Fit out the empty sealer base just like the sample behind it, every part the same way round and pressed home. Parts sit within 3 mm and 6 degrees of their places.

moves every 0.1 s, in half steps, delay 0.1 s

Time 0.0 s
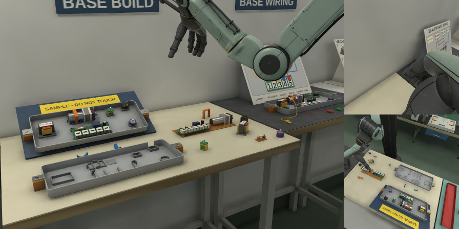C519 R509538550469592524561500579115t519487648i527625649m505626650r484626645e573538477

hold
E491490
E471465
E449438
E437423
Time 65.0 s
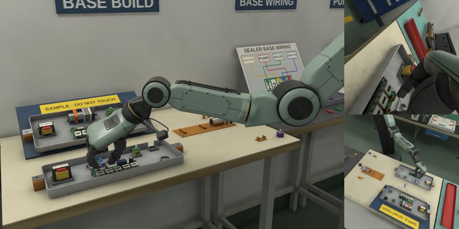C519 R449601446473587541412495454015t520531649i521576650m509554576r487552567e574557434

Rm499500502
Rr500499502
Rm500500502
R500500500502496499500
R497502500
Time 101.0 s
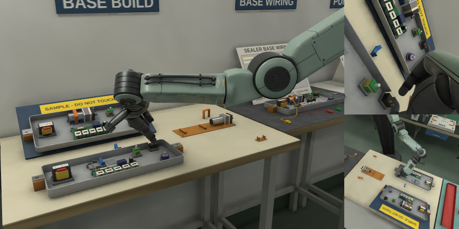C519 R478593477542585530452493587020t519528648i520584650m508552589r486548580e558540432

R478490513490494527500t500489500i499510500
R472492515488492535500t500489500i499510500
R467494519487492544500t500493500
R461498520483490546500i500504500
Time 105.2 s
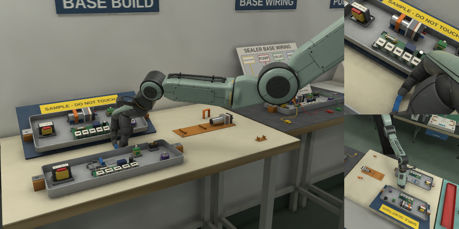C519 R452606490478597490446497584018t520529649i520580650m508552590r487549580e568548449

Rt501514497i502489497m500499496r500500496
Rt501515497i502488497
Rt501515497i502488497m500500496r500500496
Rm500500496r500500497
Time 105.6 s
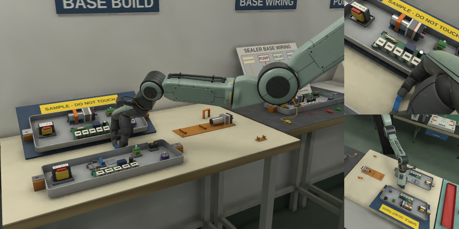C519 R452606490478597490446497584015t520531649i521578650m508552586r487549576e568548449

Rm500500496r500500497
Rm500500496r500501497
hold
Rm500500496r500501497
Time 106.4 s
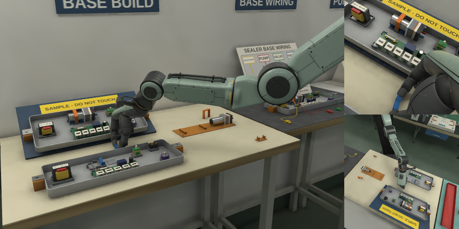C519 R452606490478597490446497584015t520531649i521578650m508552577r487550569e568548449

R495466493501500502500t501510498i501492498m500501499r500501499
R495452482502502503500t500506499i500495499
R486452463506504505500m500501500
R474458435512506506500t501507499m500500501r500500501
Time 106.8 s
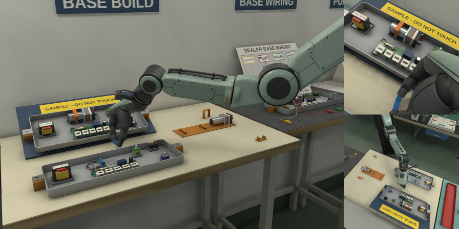C519 R451600488477597491446495584016t520531649i521578650m508554576r487551568e568549448

R466472417515508507500t501508498i501492498
R460484406516510508500t501510498i501491498
R463498409516510508500t501511497i501489497m500500499r500500499
R468508420516508508500t501510498i501491498
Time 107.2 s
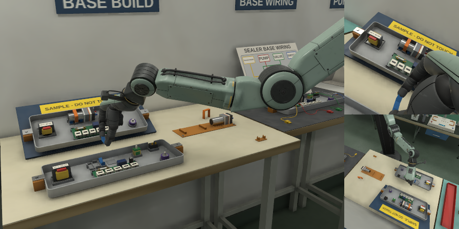C519 R443593469470595504453482586016t520531649i520579650m508554577r487552568e564546434

R475518437512506506500t501511497i502489497
R482530457508504504500t501506499i501494499
R489534474m500500501
R496532488501502502500r500500501
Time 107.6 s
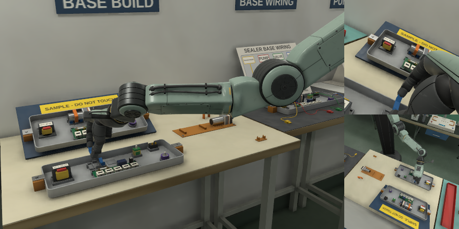C519 R438597458467593512458473587015t520531648i521579650m508554576r487551567e560542428

R499520496t500506499
R502508499
Rm500500501
hold
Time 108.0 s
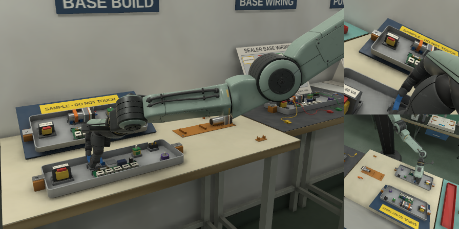C519 R438602456466593513459472587016t520531649i521579650m508554577r487551568e558539426

hold
R500504503500498500500
R498506504500496500500
R500508503
R500510500
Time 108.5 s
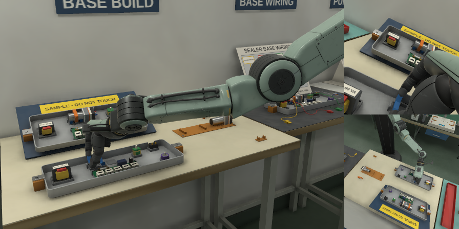C519 R438602457466593513457472586016t520531649i521579650m508554577r487551568e558539427

R500510500
R500508500
R502506499
R503508498t501507498i501492498
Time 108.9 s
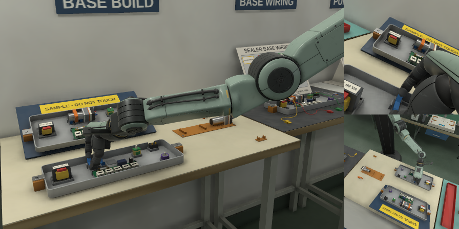C519 R438604457466593513457472586016t520531649i520579650m508554577r487551568e557538427

Rt501508498i501491497m500500499
Rt501509498i501489497
Rt501510498i502487497r500500499
R500506500t501511498i502486497
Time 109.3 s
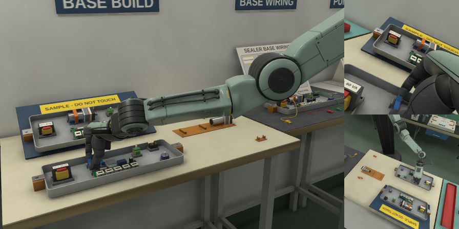C519 R438604456466593513457473586015t520532648i520579650m508554577r487551568e558539427

Rt501512497
Ri502486496
R498502501
hold
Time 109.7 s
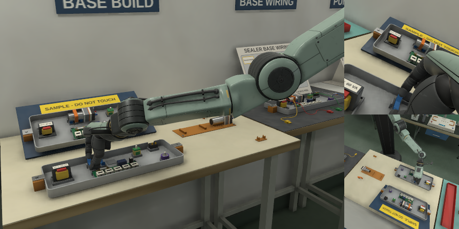C519 R438604456466593512457473586014t520532648i520579650m508554576r487551567e557538427

R500502500
hold
R500500500
hold
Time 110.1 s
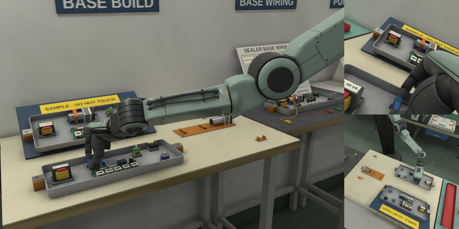C519 R438604456466593513457473586015t520532648i520578650m508554576r487551567e557538427

hold
hold
Rt501512498i502488497
Rt501506499i501494499
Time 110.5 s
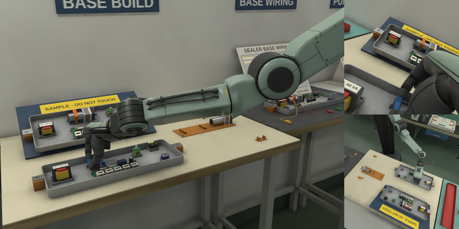C519 R438604456466593513457473586015t520532648i520578650m508554576r487551567e557538427

Rt500500499i500501500
Rt500499500
hold
Rt500499500i500500499
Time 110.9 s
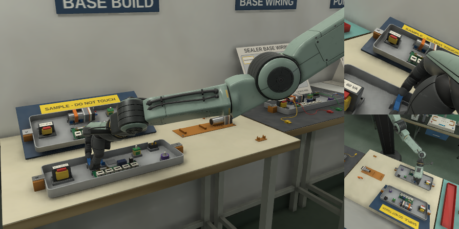C519 R438604456466593513457473586017t520531648i520580650m508554576r487551567e557538427

Rt500498500i500501500
Rt500495500i499503500
Rt500495500i499503500
Rt500495500i499504500
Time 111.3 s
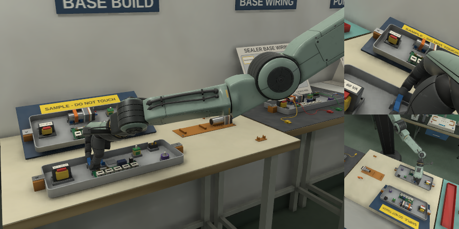C519 R438604456466593513457473586020t520529648i520581650m508554576r487551567e557538427

hold
Rt500496500
Rt500496501
Rt500495501i499504500
R503504500
hold
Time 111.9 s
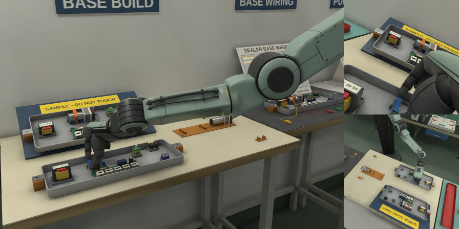C519 R438604456466593513457472586021t521527648i520582649m508554576r487551567e557538427

R502502499i499504501
R502496499i499504501
R502492499t499494501i499504501
R502482499i499504501
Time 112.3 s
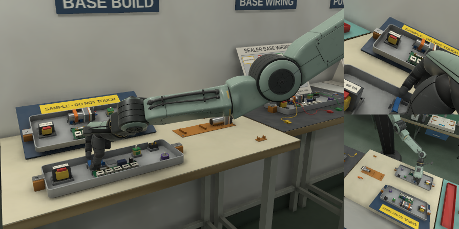C519 R438603456466593513457473586024t521526648i520585650m508554576r487551567e558540427

R502472496
R508466487t499500500i500499500m500500502r500499502
R515464477t499504500m500499507r500498506
R520472473t500504500m500498509r500497508
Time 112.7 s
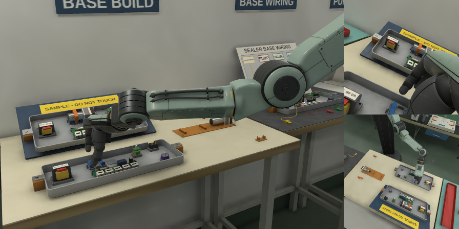C519 R439597454466593512457473586028t520523649i519586650m508553578r487551568e561543426

R518482477m500499509r500498508
R511492485t500501500m500500503r500499506
Ri500501500m499500503
Rm499500503r500500502
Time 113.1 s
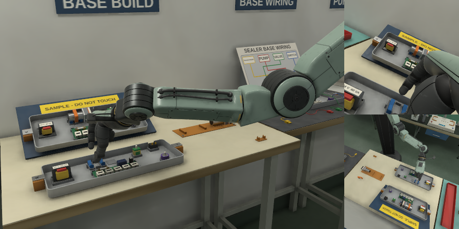C519 R443594450466593513457472586024t520526649i519586650m508552586r487548578e565548424

hold
Ri500499500m500501501
R505496504498500501500t500497500i500503500
R515492511t500493500i500506500
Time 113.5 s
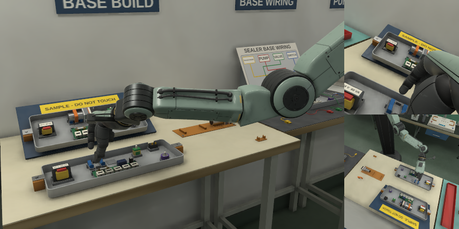C519 R443594450465593512457473586025t520525649i520587650m508552589r487548579e566549424

R529488524497500502500t500490500i500509500m500500501
R541488534495498503500t500489500i500510500
R555490547493498505500
R566492556492498506500
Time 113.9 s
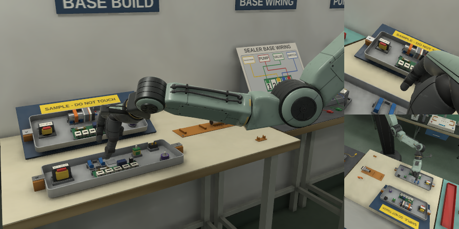C519 R450591456464593509457474586041t519515649i520598650m508552590r487548579e572555427

R578492565492498506500
R588494573490498507500
R594494578489498508500
R599496582489498508500
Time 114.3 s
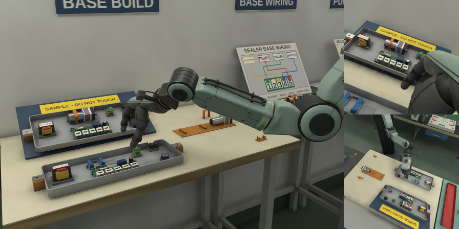C519 R470589473458591501457479588044t519512649i520600650m508552590r487548579e593570436

R599496582489498508500
R598498580490498507500
R595498580490500507500
R595500580489500508500
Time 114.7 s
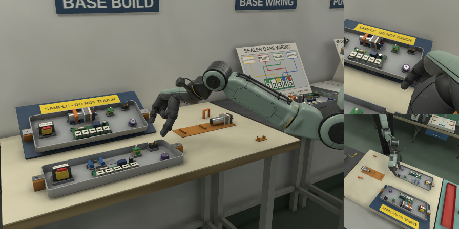C519 R489588488453588494456483588044t519512649i520600650m508552590r487548579e607576440

R598502580489500508500
R598502580489500508500
R597504579489498508500
R597506579490498507500
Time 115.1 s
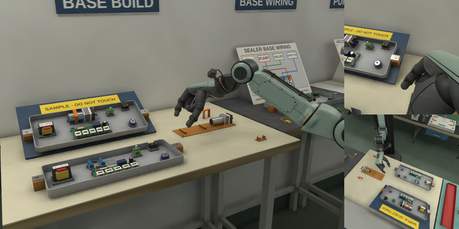C519 R513588508447583484456489589044t519512649i520600650m508552590r487548579e623580443

R596506581490500507500
R595506580489500508500
R593508576489500508500
R588508573490502507500
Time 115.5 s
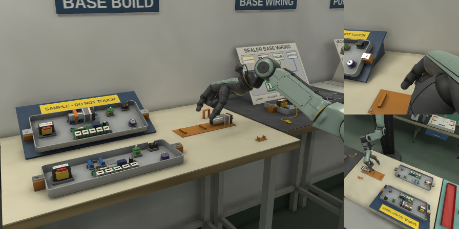C519 R534590525442578477456493590044t519512649i520600650m508552590r487548579e629580446

R580508566492502506500
R570508558493500505500
R560506551493500505500
R550506540494500502500
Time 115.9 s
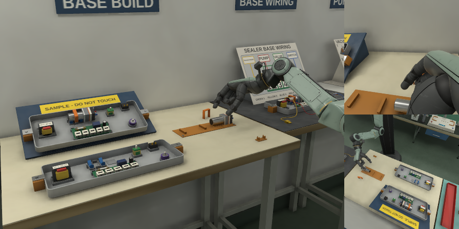C519 R549591537438574473457496590044t519512649i520600650m508552590r487548579e632579450

R539506531496500501500
R530504525497500502500
R519502516
R507500507
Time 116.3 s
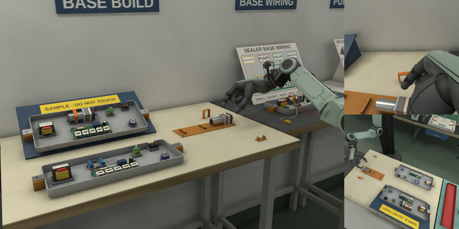C519 R557592544436572471457498590044t519512649i520600650m508552590r487548579e633578455

hold
hold
hold
R486508505t500506500i500498500
R471516511t500507500i500496500
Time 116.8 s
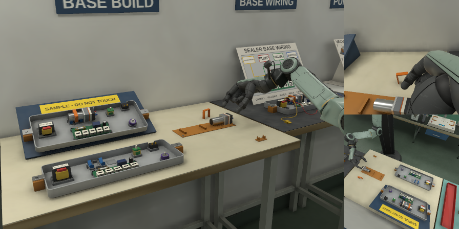C519 R557592545437572471457498590044t519512649i520600650m508552590r487548579e633578456

R468524513500502500500
R473530510t500504500i500496500
R485530506t500504500i500495500
R494528502i500495500
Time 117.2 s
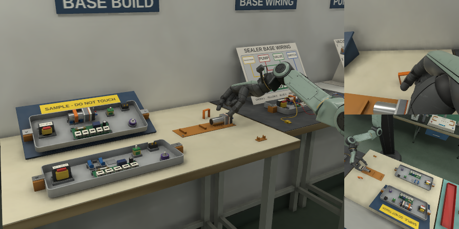C519 R550598547437572471457499590034t519520649i520595650m508552590r487548579e631577458

R497522500500500500500t500503500i499494500
R500514500t500503500i499494500
R500506500t500504500i500494500
Rt501504500i501493500
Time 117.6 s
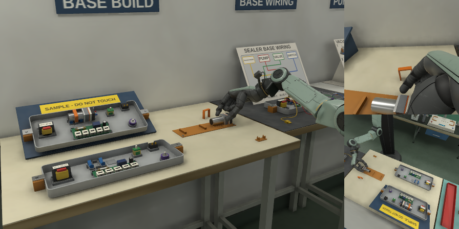C519 R550602547437572471457499590027t519524649i519588650m508552590r487548579e631577458

Rt500504500i501493500
Rt500504500i501493500
Rt500504500i501493500
Rt500505500i500498500
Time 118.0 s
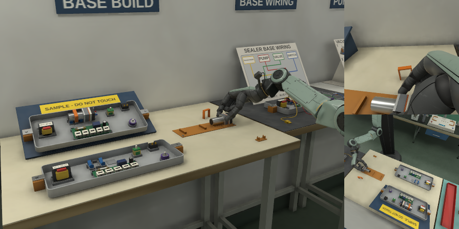C519 R550602547437572471457499590020t519528649i520581651m508552590r487548579e631578458

Rt501510498i501488497m500500498r500500499
Rt502521494i503477492m500500496r500500497
Rt503530490i505468488r500500496
R500500500i506470488m500500496
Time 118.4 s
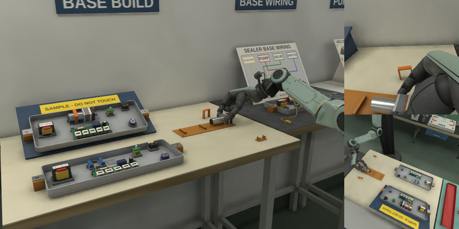C519 R550602547437572471457499590017t520529649i520579650m508552588r487548578e631578458

Rt503531490i506469488m500500496r500500497
Rm500500496r500500497
R500498500m500500496r500500497
R496488498t506530491m500500496r500501497
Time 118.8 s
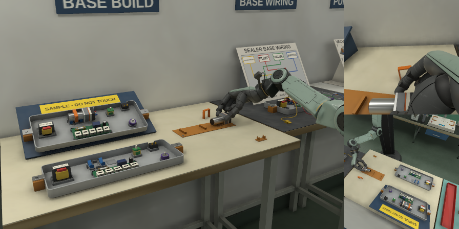C519 R550602547437572471457499590015t518531648i528578651m508552583r487548574e631578458

R491474494m500500496r500501497
R478462483t509530491i497469487m500500497r500501497
R464458469t510530490m500501497r500501497
R445462453
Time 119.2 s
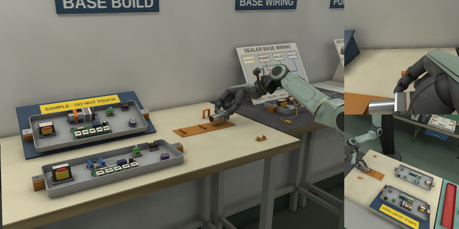C519 R546596544437572471457499590015t517531648i528578651m508552577r487549569e630578456

R427466441t510530490m500501499r500502499
R413472432
R405478425
R402484420
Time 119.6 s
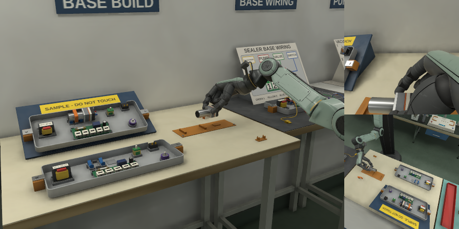C519 R532590533437572471457499590016t521530648i527578651m508553576r487551568e627578453

R404488419
R402490420
R402492420t507531490r500500499
R402496420
